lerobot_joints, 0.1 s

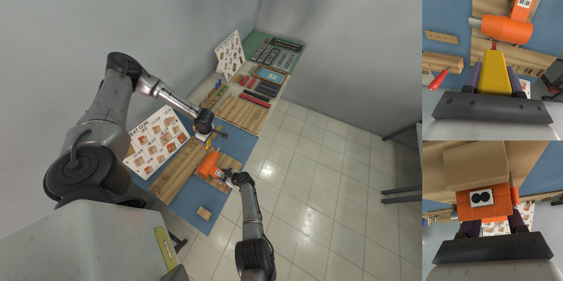R joints 36 -16 -72 32 86 -53 -93, 377 220 921, -33 63 -70, -89 -46 0, 52. L joints 81 74 -118 118 69 -59 -11, 366 391 1112, 0 -1 -100, -88 -47 0, 42. Torso joints 635. Base. Head 59 61. Camera 195 56 1767, 26 42 -87, 85 -52 0
{"right_j1.pos": 35.7, "right_j2.pos": -15.9, "right_j3.pos": -71.7, "right_j4.pos": 32.1, "right_j5.pos": 85.6, "right_j6.pos": -53.5, "right_j7.pos": -93.2, "right_grip.pos": 55, "left_j1.pos": 81.2, "left_j2.pos": 73.8, "left_j3.pos": -117.9, "left_j4.pos": 117.9, "left_j5.pos": 68.8, "left_j6.pos": -59.4, "left_j7.pos": -11.3, "left_grip.pos": 45, "t1.pos": 634.6, "forward.pos": 0.0, "left.pos": 0.0, "turn_left.pos": 0.0, "pan.pos": 58.5, "tilt.pos": 60.6}

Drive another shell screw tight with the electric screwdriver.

{"right_j1.pos": 35.6, "right_j2.pos": -16.1, "right_j3.pos": -71.5, "right_j4.pos": 31.4, "right_j5.pos": 85.7, "right_j6.pos": -53.3, "right_j7.pos": -93.8, "right_grip.pos": 47, "left_j1.pos": 79.3, "left_j2.pos": 73.0, "left_j3.pos": -116.7, "left_j4.pos": 116.4, "left_j5.pos": 68.3, "left_j6.pos": -59.0, "left_j7.pos": -11.7, "left_grip.pos": 34, "t1.pos": 635.3, "forward.pos": 0.0, "left.pos": 0.0, "turn_left.pos": 0.0, "pan.pos": 58.5, "tilt.pos": 60.6}
